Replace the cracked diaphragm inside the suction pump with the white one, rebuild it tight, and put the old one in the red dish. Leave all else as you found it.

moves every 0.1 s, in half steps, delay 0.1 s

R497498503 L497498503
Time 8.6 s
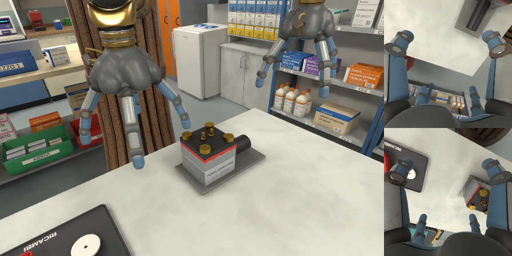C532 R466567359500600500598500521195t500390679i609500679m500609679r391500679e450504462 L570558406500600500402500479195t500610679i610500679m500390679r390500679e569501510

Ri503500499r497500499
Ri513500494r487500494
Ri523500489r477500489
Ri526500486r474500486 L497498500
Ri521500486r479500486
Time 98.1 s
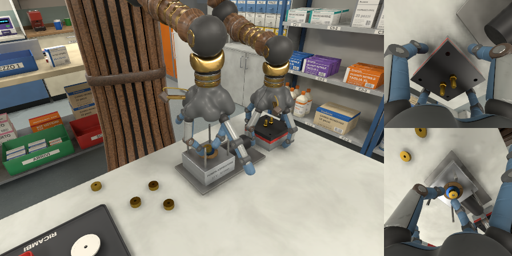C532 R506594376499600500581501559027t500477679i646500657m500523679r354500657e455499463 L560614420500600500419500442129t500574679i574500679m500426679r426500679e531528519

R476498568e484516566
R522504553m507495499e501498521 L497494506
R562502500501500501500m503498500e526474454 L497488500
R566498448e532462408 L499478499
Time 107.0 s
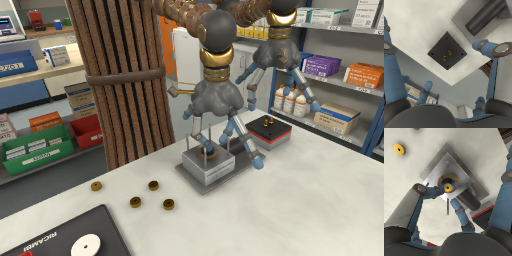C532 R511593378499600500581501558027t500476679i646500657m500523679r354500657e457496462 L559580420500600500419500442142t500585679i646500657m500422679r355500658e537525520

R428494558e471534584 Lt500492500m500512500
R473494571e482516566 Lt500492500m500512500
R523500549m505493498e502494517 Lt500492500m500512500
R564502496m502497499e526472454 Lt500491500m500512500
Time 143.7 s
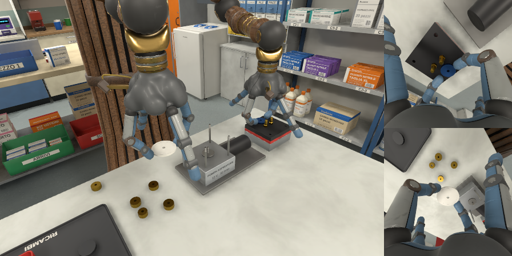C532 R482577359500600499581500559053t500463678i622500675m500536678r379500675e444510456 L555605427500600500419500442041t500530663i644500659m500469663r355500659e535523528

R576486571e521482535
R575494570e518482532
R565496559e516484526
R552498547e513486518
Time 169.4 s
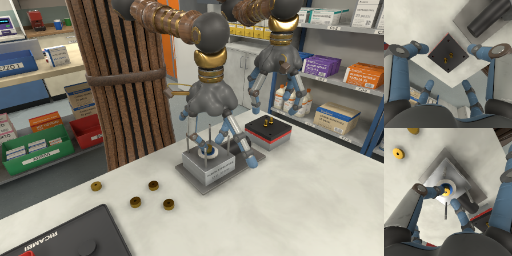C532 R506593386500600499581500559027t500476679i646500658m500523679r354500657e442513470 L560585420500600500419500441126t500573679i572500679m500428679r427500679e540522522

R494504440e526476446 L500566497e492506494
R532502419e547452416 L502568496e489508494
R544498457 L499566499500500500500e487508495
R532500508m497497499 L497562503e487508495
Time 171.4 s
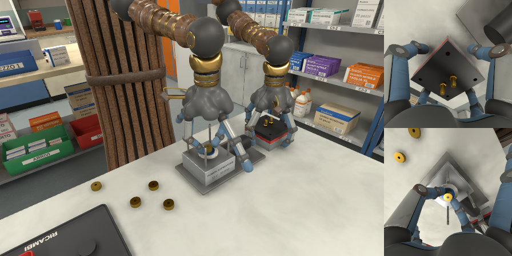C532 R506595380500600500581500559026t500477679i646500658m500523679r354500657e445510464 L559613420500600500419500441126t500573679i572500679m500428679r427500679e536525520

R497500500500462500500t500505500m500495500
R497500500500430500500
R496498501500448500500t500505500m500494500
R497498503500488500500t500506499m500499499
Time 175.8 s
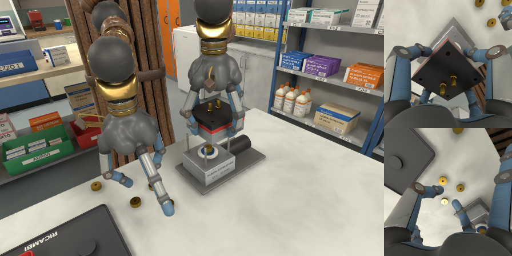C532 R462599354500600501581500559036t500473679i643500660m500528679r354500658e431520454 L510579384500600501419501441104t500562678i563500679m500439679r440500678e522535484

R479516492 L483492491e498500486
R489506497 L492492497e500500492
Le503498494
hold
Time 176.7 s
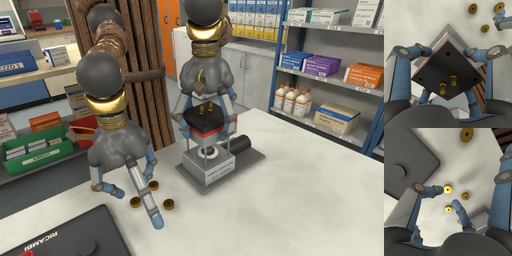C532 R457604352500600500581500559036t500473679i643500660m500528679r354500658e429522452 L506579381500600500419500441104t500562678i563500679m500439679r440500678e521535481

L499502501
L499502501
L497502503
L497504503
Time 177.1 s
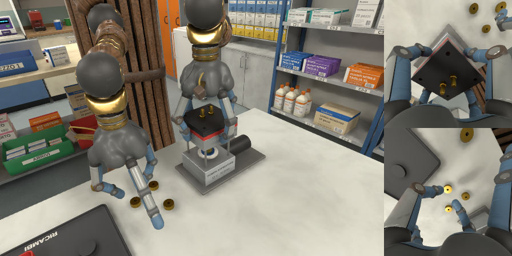C532 R457604352500600500581500559036t500473679i643500660m500528679r354500658e429522452 L506581381500600500419500441104t500562678i563501679m500439679r440500678e521535481

L497504503
L497502503
L497498503
hold
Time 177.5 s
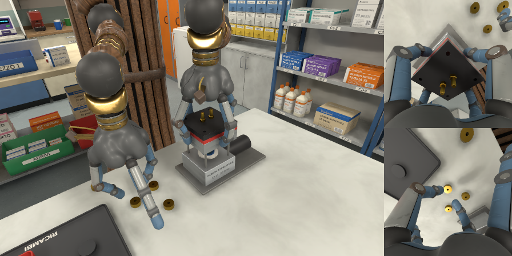C532 R457604352500600500581500559036t500473679i643500660m500528679r354500658e429522452 L506583381500600500419500441104t500562678i563501679m500439679r440500678e520535481

hold
R499512501 L497498503
R500526500 L497506503
R500540500 L497512503
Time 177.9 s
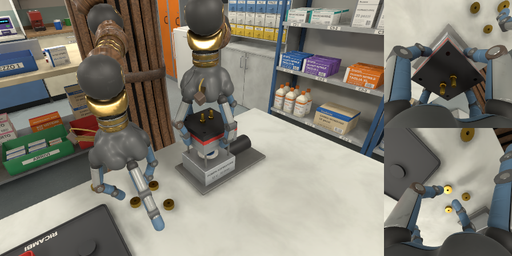C532 R457606352500600500581500559036t500473679i643500660m500528679r354500658e429522452 L506584381500600500419500441104t500562678i563501679m500439679r440500678e520535482

R500544503 L497516503
R497536503 L498520504e501500501
R496522501 L498524504e504500502
R497508503 L499524501e501500501
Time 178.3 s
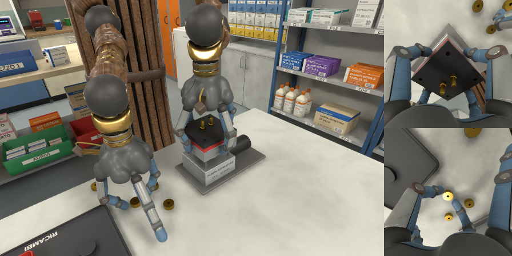C532 R458614351500600500581500559035t500473678i643500660m500528679r354500658e427523449 L506591381500600500419500441104t500562678i563501679m500439679r440500678e519536483

L499522501e497500500
Rt500499501 L497518503e497500500
L497512503e500502500
L497508503e501500499
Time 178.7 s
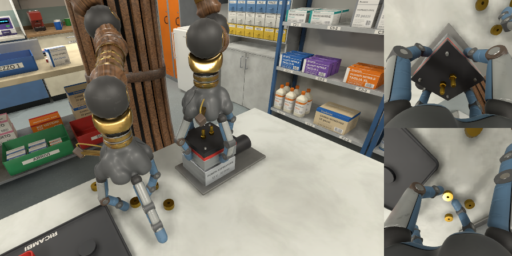C532 R458614351500600500581500559035t500473678i643500660m500527679r354500658e427522449 L506596381500600500419500441104t500562678i563501679m500439679r440500678e518536484

L499504501
hold
Rm500501501
hold
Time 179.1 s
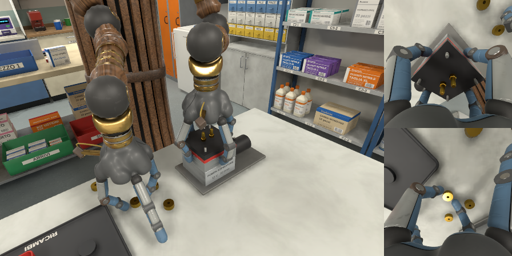C532 R458614351500600500581500559035t500473679i643500660m500527679r354500658e427522449 L506598381500600500419500441104t500562678i563501679m500439679r440500678e518536484

Rt500498501
L499492501
hold
Rm499502501
hold
Rt500500501i503500497m499499501 L497498503t500485497i476500495m503522495r520501496
Rt500507500m500493500 Lt500494499i490500499m501509499r508500499
Rt500509500m500491500 Lt500501500i501500500m500499500r499500500
Rt500505498i503500498m500493497r501500501 Lt500501500r499500500
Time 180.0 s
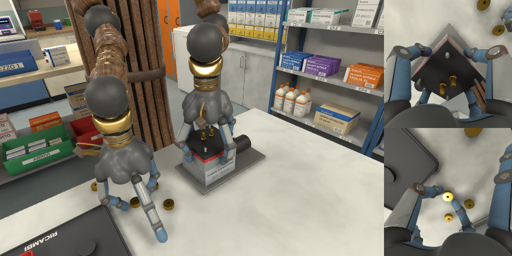C532 R458614351500600500581500559032t500474679i642500661m500526679r354500658e427522449 L506598381500600500419500441104t500562679i564501679m500438679r439500678e518536484

Rt500507496i499500501m500489494r504500504 Lt500501500i501500500m500499500r498500500
Rt500509494i494500504m500485491r509500507 Lt500502500i501500500m500498500r498500500
Ri492500506m500487493r509500507 Lt500504500i504500500m500495500r495500500
Ri492500506r508500506 Lt500509500i509500500m500490500r490500500
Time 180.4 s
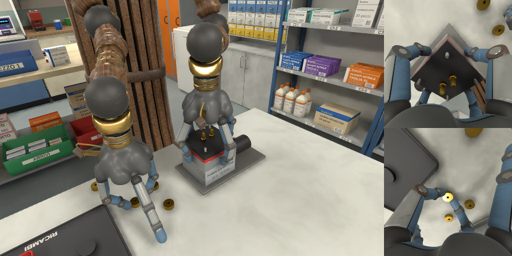C532 R458615351500600500581500559021t500479678i641500662m500520678r358500661e427522449 L506598381500600500419500441109t500565679i566501679m500436679r437500678e518536484

Rt500508496i492500505m501488494r508500506 Lt500507500i507500500m500492500
Ri492500505r508500505 Li504499500
Ri492500505r508500505 Lm500499500
R499496501i492500505r508500505 L497490503
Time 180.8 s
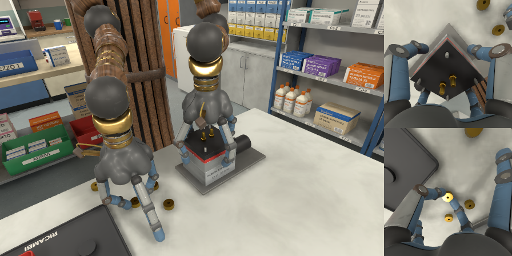C532 R458615351500600500581500559020t500480677i629500670m499520678r370500670e427523449 L506598381500600500419500441126t500573679i573500679m500427679r428500678e518536484

R499488501i492500505r508500505 L497478503
R499480501i492500504r507500504 L499458501
R497474503 L497438503e509496486
R497466503 L500420506e515494484
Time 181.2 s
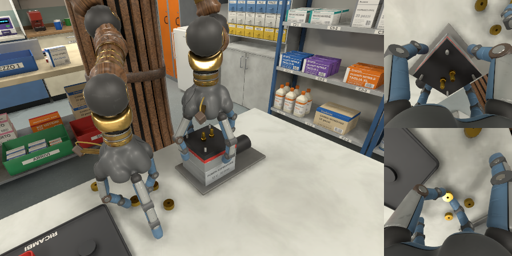C532 R458612351500600500581500559020t500480678i620500675m499520678r379500675e427523450 L506591381500600500419500441126t500573679i573500679m500427679r427500678e519536483

R499462501i497500501m502488494r502500500 L502410509e519492482
R504462507 L512430527e538486503
R512462513r502500501 L525462551e565476532
R522458524r503500501 L535482568e590464553
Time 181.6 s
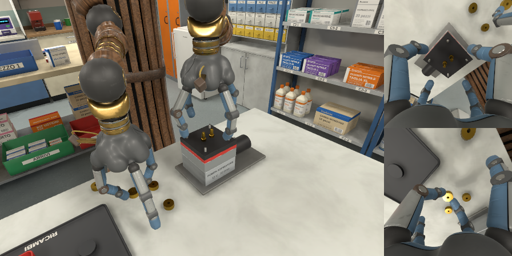C532 R458604352501600500581500559021t500480678i616500677m500520678r382500676e429522453 L508576384500600499419500442126t500573679i573500679m500427679r427500678e527533485

R533446533 L541488580e598454565
R544436541 L543492588e575460578
R548430546 L543494591e547468587
R547428549 L543494591e533468589
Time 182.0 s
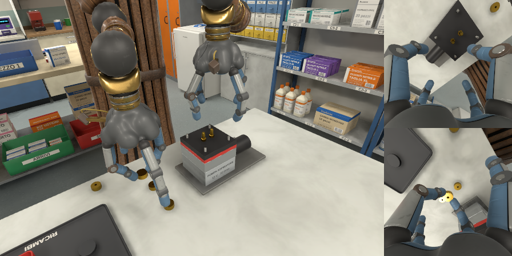C532 R467592360501600499581500559021t500480678i616500677m500520678r385500677e432520460 L517573401501600499419500441126t500573679i573500679m500427679r427500678e543524503

R547428549 L544492590e529464593
R553434549 L544492590e524458594
R559450555 L546494591e520454596
R563466559 L546494591e516452597
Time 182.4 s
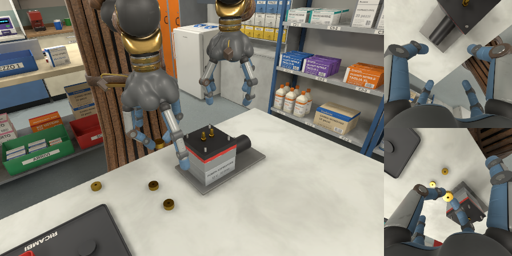C532 R477579369501600499581500559021t500480678i616500677m500520678r385500677e436517465 L525572418501600499419500442126t500573679i573500679m500427679r427500678e548518519

R557482553 L546492591e509450595
R545492543 L544492590e503446595
R530498532 L543492588e496442593
R517500522 L542492587e485446590
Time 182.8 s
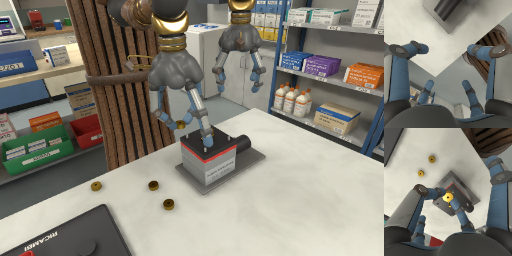C532 R489574380500600500581500559021t500480678i616500677m500520678r385500677e440514472 L536571438500600499419500442126t500573679i573500679m500427679r427500678e550506541

R505500509 L539492581e468460581
R500498503 L535494571e449482569
L526494555e440502550
L517494539e446512530
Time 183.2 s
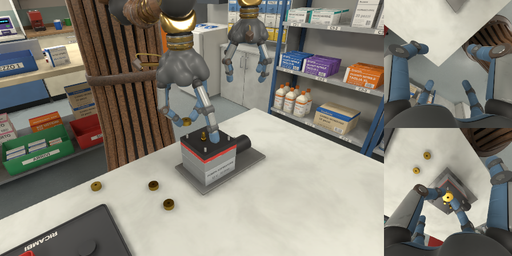C532 R492574383500600500581500559021t500480678i616500677m500520678r385500677e440514473 L545569455500600500419500442126t500573679i573500679m500427679r427500678e542498559

L508496520e471510513
hold
L499500501
hold
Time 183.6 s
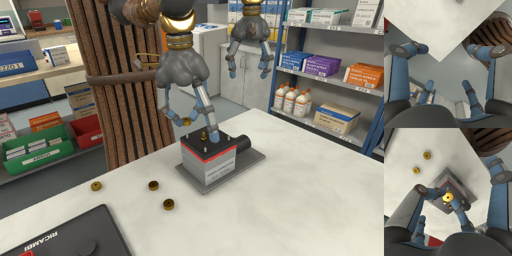C532 R492574383500600500581500559021t500480678i616500677m500520678r385500677e441514473 L548569460500600500419500441126t500573679i573500679m500427679r427500678e535499564

hold
R496500501
R496510501
R499522501
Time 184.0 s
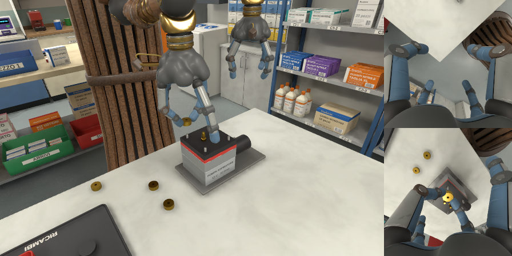C532 R492575383500600500581500559021t500480678i616500677m500520678r385500677e440514473 L548569460500600500419500441126t500573679i573500679m500427679r427500678e535499564

R499536501
R499544501500500500500
R496536501e497502497
R497520503m500488494
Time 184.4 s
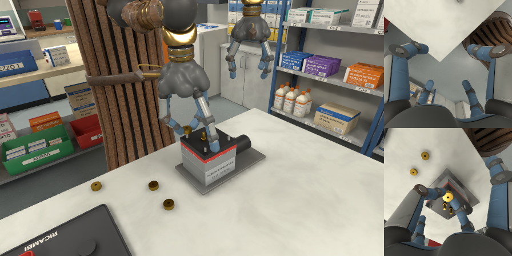C532 R492582383500600500581500559021t500480678i616500677m500520678r385500677e439516472 L548569460500600500419500441126t500573679i573500679m500427679r427500678e535499563

hold
R499500501
hold
hold
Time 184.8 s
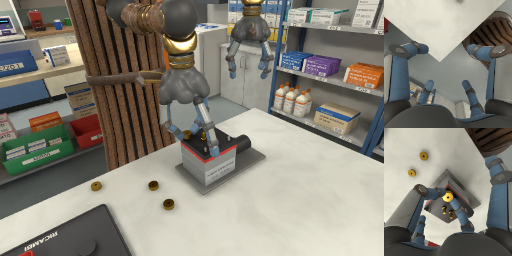C532 R492585383500600500581500559020t500480677i616500677m500520678r385500677e438515472 L548569460500600500419500441126t500573679i573500679m500427679r427500678e535499563

Rt500506497m500491495
R497502503t500502499m500497499
Rt500499500m500501500
R499500501t500499500m500501500
R499498501t500498500m500502500
R494494503
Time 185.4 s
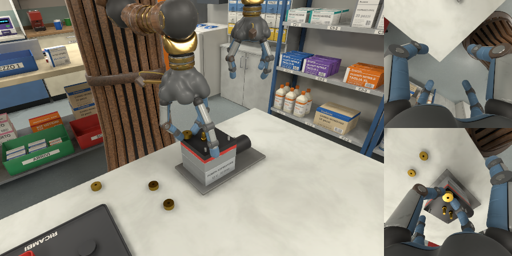C532 R492585383500600500581500559024t500478678i616500677m500521678r385500677e438516472 L548569460500600500419500441126t500573679i573500679m500427679r427500678e535499563

R474492513
R458490517t500501500
R484492477
R524496437m500498499e546466441
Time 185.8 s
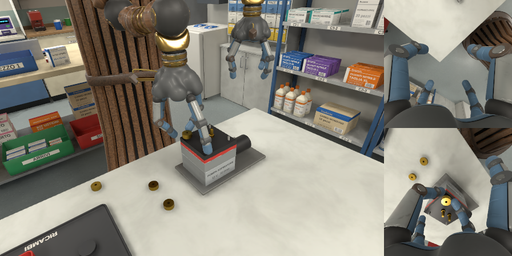C532 R488584383500600500581500559028t500478678i616500677m505525679r385500677e436518473 L547569461500600500419500441126t500573679i573500679m500427679r427500678e535499563

R553500460e550460454
R553502508m487490497e526478495
R516500562t500499500i505500497m495495498r494500498e487510548
R470496582t500498500i516500491m499500500r482500491e457532572
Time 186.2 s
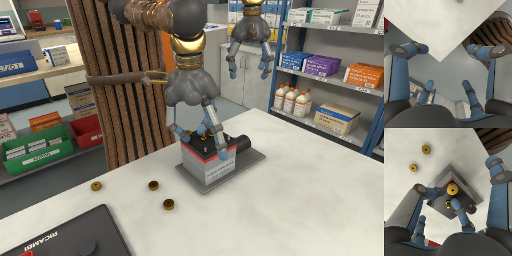C532 R497584381500600501581500559025t500478678i616500677m500522678r385500677e442512468 L548569460500600500419500441126t500573679i573500679m500427679r427500678e535499564

R440498553i516500491m500502501r481500490
R446498495t500509497i512500493m501502501r487500492
R483502437t500503499i509500494r492500494
R528504415t500500501i511500493m500502500r492500493e554460426
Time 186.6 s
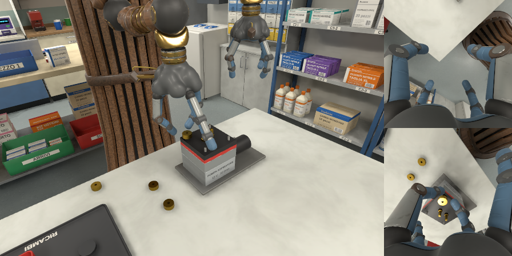C532 R488583383500600500581500559028t500477678i633500667m503524678r366500668e436518473 L547569461500600500419500441126t500573679i573500679m500427679r427500678e535499564

R553500457i510500493m497501500
R551504511m492495499
R511500566t500499500i502500498m497497500r493500494
R467494585i505500496m499499500r493500494e456532573
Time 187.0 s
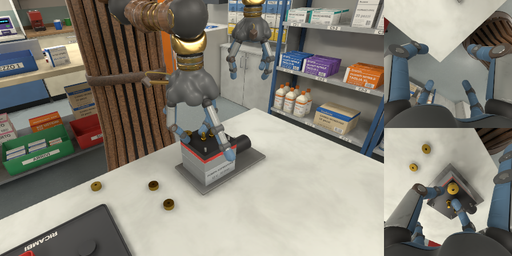C532 R497584382500600500581500559034t500472681i640500663m501525679r362500664e440514471 L548569459500600500419500441126t500573679i573500679m500427679r427500678e535499563

R440496550i505500496r493500494e460530545
R447498492t500508497i504500496e483514499
R483502437e523486449
R528504418t500501500i502500498r495500496e551462426
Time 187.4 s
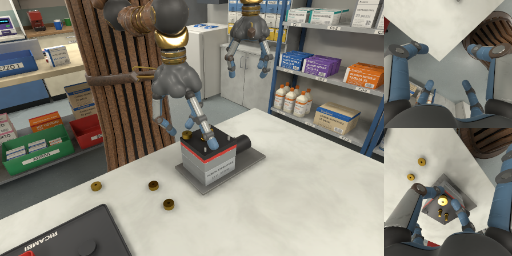C532 R487583385500600499581500559030t500475679i643500660m500525679r358500661e434519476 L547569461500600500419500441126t500573679i573500679m500427679r427500678e535499564

R553500457i505500496e544464454
R548502510t500499500r497500498e521482499
R513498567i503500497e485512549
R467496588e455534572
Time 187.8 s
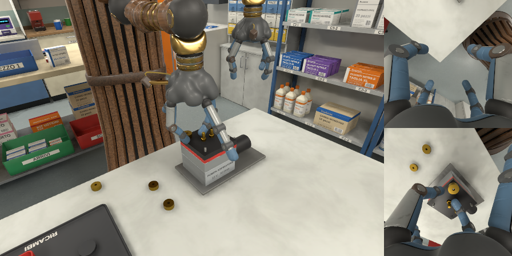C532 R497584380500600501581500559031t500475679i646500658m500526679r353500657e442512467 L548569460500600500419500441126t500573679i573500679m500427679r427500678e535499563

R440498550t500503499e454534542
R447500492t500509497r499500499e480516496
R484502436t500503499e523486449
R528502415t500501500e551464426
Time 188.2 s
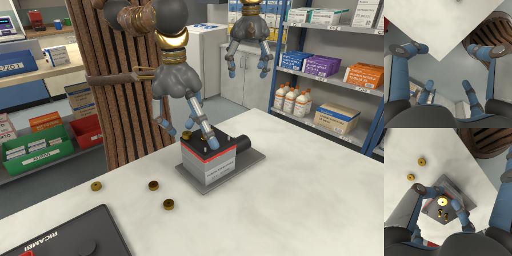C532 R487584385500600499581500559030t500475679i646500657m500525679r355500659e434519476 L547569461500600500419500441126t500573679i573500679m500427679r427500678e535499564

R553500457t500499500e546464455
R548502513m494493498r498500498e521482499
R511498568m498497499e484512550
R468494586m499499500e455534572
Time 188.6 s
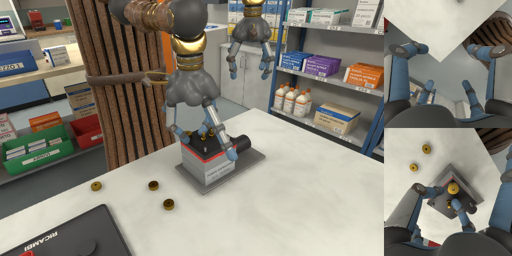C532 R497584380500600501581500559031t500475679i646500657m501525679r356500659e442512467 L548569460500600500419500441126t500573679i573500679m500427679r427500678e535499563

R441498548m499500500e456532541
R445500491t500508497e480516496
R483504437e523486449
R529504416t500501500e553464427
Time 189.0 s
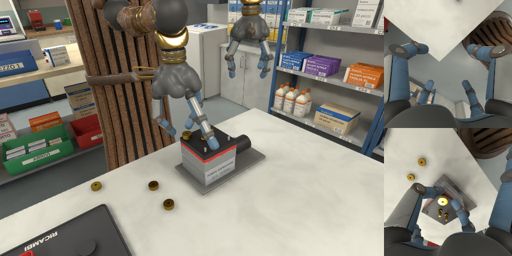C532 R487584385500600499581500559030t500475679i646500657m500525679r356500659e434519476 L547569461500600500419500441126t500573679i573500679m500427679r427500678e535499564

R553500457e547464454
R548502513m491494498
R514498569
R468494586m499499500e455534572
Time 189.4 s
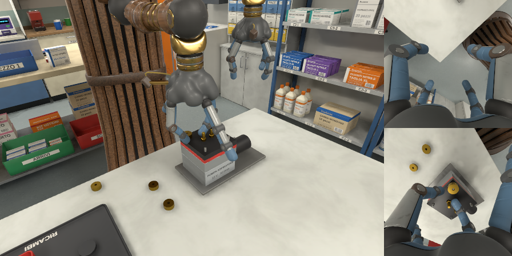C532 R498584380500600501581500559031t500475679i646500657m500525679r356500659e442513467 L548569460500600500419500441126t500573679i573500679m500427679r427500678e535499563

R439498548e457530542
R447500492t500508497e480514496
R483504437e523486449
R528504418e553464427
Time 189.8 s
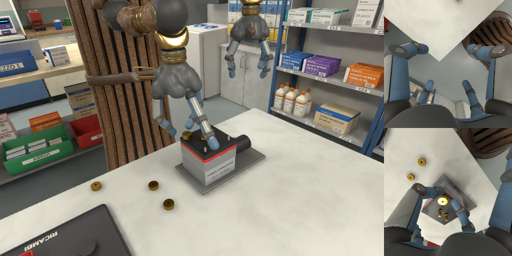C532 R488584383500600500581500559031t500475679i646500657m502526679r356500660e436518473 L547569461500600500419500441126t500573679i573500679m500427679r427500678e535499564

R553500457t500499500e546464455
R549502512e521482499
R513498567e485512549
R467494588e453534570
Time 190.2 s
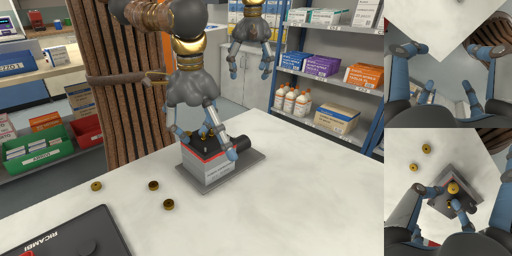C532 R498584380500600501581500559031t500474679i646500657m499526679r356500660e442513467 L548569460500600500419500441126t500573679i573500679m500427679r427500678e535499563

R440498550t500503499e454534542
R445502491t500509497e480516496
R481504436t500503499e523486449
R529502416t500501500m501500500e553462427
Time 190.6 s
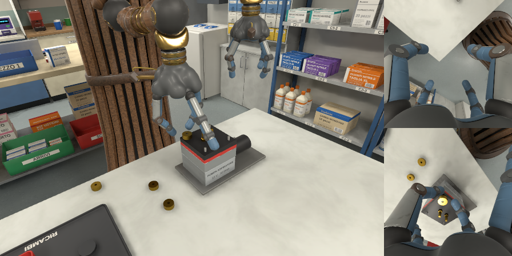C532 R487584385500600499581500559030t500475679i646500657m499525679r356500660e433519476 L547569461500600500419500441126t500573679i573500679m500427679r427500678e535499564

R553500457t500499500e546464455
R548502513m495494498
R511498568m498497499
R467494588m499499499e455534572
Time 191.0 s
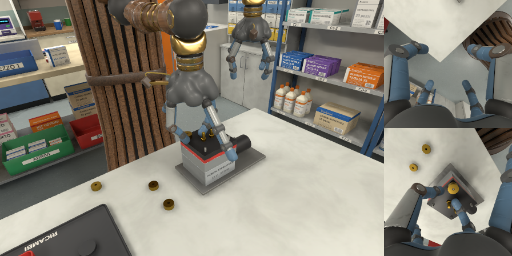C532 R497584382500600500581500559034t500472680i646500657m501525679r356500660e440514471 L548569460500600500419500441126t500573679i573500679m500427679r427500678e535499563

R440498550t500503499e457530542
R445502491t500508498e482516495
R483504434t500502499e523486449
R529502416e553464427
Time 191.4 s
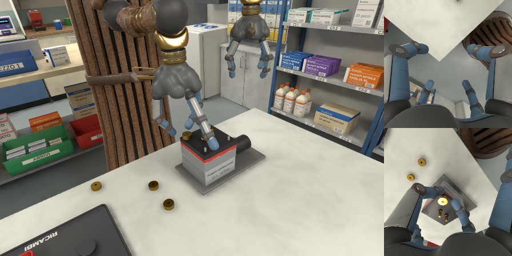C532 R488584383500600500581500559030t500475679i646500657m503525679r356500660e435518472 L547569461500600500419500441126t500573679i573500679m500427679r427500678e535499564

R550498457t500499500e544466457
R539502507e519484497
R512498540m497498500e493504528
R481496545m499499500e479518536
